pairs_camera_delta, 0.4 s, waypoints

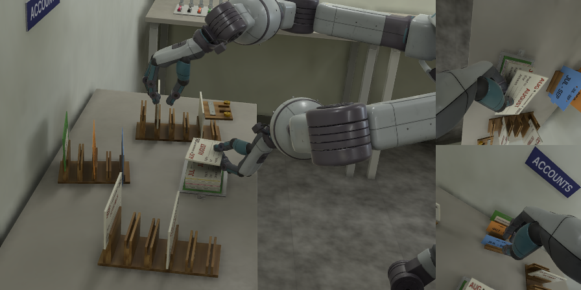R -141 -125 1787, -21 88 42, -98 -21 -5, 15, tips 21 40 153, 34 76 155, 10 76 154. L 4 20 1908, -76 -19 62, 4 -97 -25, 0, tips 22 -49 153, 29 -68 154, 5 -66 154. Base. Camera 907, 8 -90 -42

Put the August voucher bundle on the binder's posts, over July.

R: position x=+0 y=+0 z=+0 rotation rx=+0.1 ry=+0.0 rz=+0.0 grip=+1 thumb thumb_x=+0 thumb_y=-1 thumb_z=+0 index index_x=+1 index_y=+0 index_z=-1 middle middle_x=+0 middle_y=+1 middle_z=+0 | L: position x=+2 y=-1 z=+3 rotation rx=+0.0 ry=-0.1 rz=-0.1 thumb thumb_x=+5 thumb_y=-34 thumb_z=-15 index index_x=+0 index_y=+22 index_z=-11 middle middle_x=+1 middle_y=+13 middle_z=-7 | base forward=+0 left=+0 turn_left=+0.0
